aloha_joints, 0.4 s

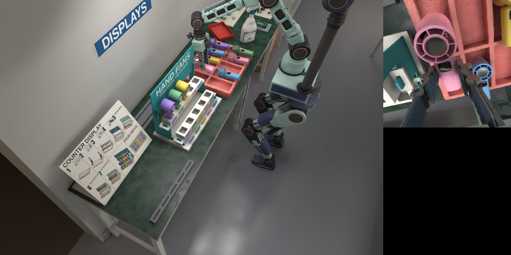R joints -21 33 7 83 0 74 27, 480 236 149, -18 -2 -98, 1 -100 1, 34. Torso joints 291. Base. Camera -24 1387 1266, 27 -52 -81, -89 -45 0
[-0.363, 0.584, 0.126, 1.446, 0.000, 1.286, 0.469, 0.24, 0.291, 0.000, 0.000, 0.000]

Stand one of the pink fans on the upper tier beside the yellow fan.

[-0.518, 0.300, 0.111, 1.801, -0.132, 0.963, 0.692, 0.17, 0.291, 0.000, 0.000, 0.000]
